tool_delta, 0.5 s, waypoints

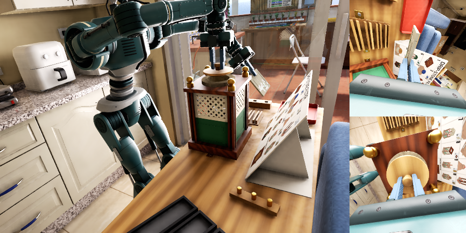R 137 208 838, 0 100 0, 86 0 -51, 24. L 328 315 1022, 44 75 -49, 65 -64 -40, 5. Base. Camera 536, -5 43 90, 99 12 0

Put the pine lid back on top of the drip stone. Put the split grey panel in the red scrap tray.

R499500516501500499476 L500500500500500500495 B500500500
